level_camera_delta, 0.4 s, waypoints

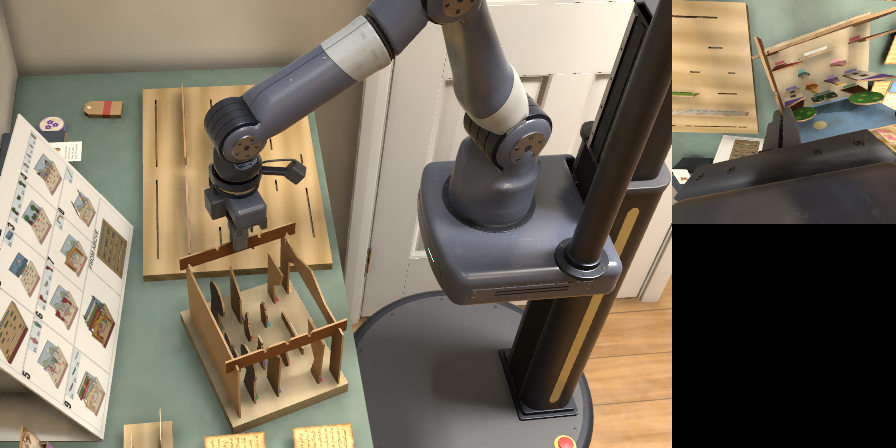R -82 1098 955, 0 100 0, 44 0 -90, 2. Base. Camera 1283, 4 74 67, 100 -6 0

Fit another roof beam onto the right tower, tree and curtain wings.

R500503500500500500501 B500500500
